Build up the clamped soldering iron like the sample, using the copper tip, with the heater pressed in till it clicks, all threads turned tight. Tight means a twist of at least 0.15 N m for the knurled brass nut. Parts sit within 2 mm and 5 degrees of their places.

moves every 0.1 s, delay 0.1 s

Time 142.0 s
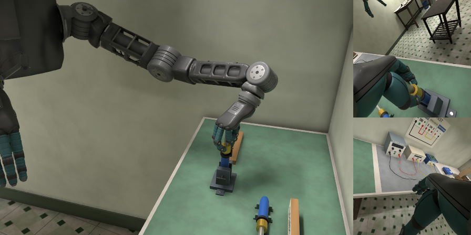C526 R423587383500600501553501415096t515488623i521606624m504606625r487607622e320556400 L538623461501600499583500556023t516473624i524435625m506435624r490457556e491581526

Li500498500
hold
L500500500500496500500
L500500500500477500500
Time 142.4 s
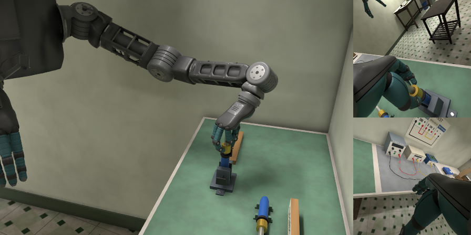C526 R423587383500600501553501415096t515488623i521606624m504606625r487607622e320556400 L538623460500600499583500556028t516475624i524433625m506432624r490457556e491581525

L500501501500456500500
L500501502500446500500
L500500501500444500500
L500498499499444500500t499500500i500499500m500499501r500502504e481526538
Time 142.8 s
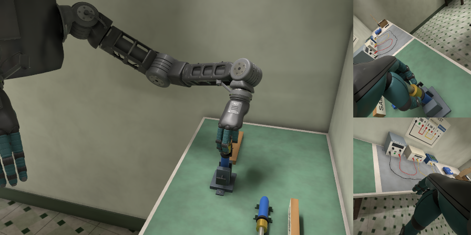C526 R423588383500600501553501415096t515488623i521606624m504606625r487607622e320556399 L538623461501600500533500594028t516476624i524433625m506432624r490457556e488592541

L501499500499445500500t499501500i500498501r500501505
L500500500499445500500m501499501r500501505
L500500500499444500500r500501505e484519504
L500500500499444500500m500499500r500501505
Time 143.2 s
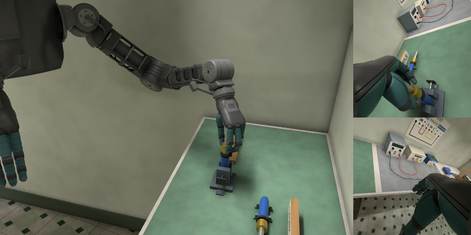C526 R423588383500600501553501415096t515488623i521606624m504606625r487607622e320556400 L538623461501600500445501583031t516476624i524431626m506431625r490459562e479604553

L500501499500444500500
L501500499501444500500
L501499499501444500500t499495500i500505500m500505500
L500500500501444500500
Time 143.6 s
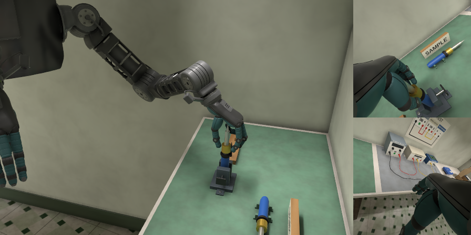C526 R423587383500600501553501415096t515488623i521606624m504606625r487607622e320556400 L539623461500600499403500526031t515476624i524431626m506430625r490460566e475608545

L499501500501448500500t500498500m500505500
L499500499501467500500t501495499i500502499m500501499
L500499499502492500500t502487497i499505498m500503498r500500497
L500500501502521500500t502486496i499506498m500504497
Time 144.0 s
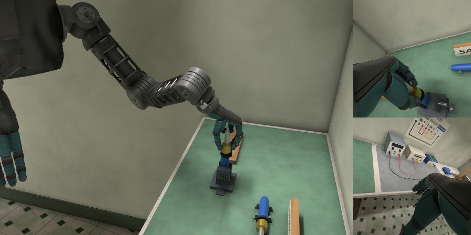C526 R423587383500600500553501415096t515488623i521606624m504606625r487607622e320556400 L539623461500600498405500468022t515473624i524436625m506435625r490459566e472609528

L500500501501543500500t502484495i499507498m500506497r500500497
L501500501500554500500t501484495r500500497
L501500500500556500500t499482495i499509498m500508498e511493546
L501499500500557500500t499482494i499510497r500500497
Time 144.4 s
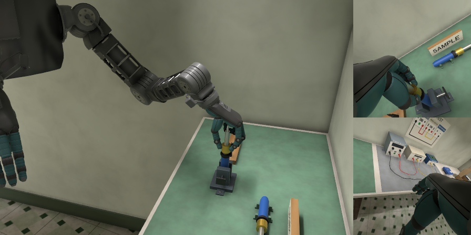C526 R423587383500600501553501415096t515488623i521606624m504606625r487607622e320556400 L538623461501600500404501528019t517471624i524437625m506436624r490459561e474609541

L501499500500557500500i499509497r500499497
L501500499499556501500t499484495i499507498m500506498
L501499499499556501500t498487496i499505498m500504498r500499498
L501499499499556500500t498489497i499504499m500504499r500499498e516482491
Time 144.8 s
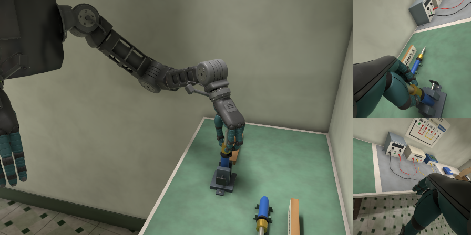C526 R423588383500600501553501415096t515488623i521606624m504606625r487607622e320556400 L538623461501600500456500590019t516471624i524438625m506437624r490458558e480603554

L501499499499557500500t498490497m500503499
L500499499499557501500i499504499r500499499
L501500499499557501500m500502499
L500500499499556501500t498491498
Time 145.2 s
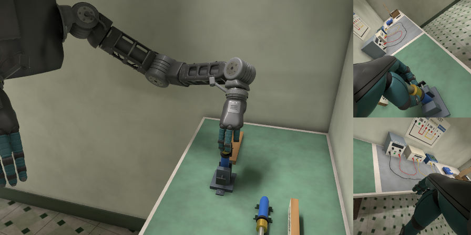C526 R423587383500600501553501415096t515488623i521606624m504606625r487607622e320556400 L538623461501600500536500593020t516471624i524438625m506436624r490457556e487594546

L500500499500553500500t498493498i499503499
L499499499500534500500t499498500i500501500m500501500
L499499499500510500500t500501500i500499500m500499500
L500500499500480500500t500503500i500497500m500496500
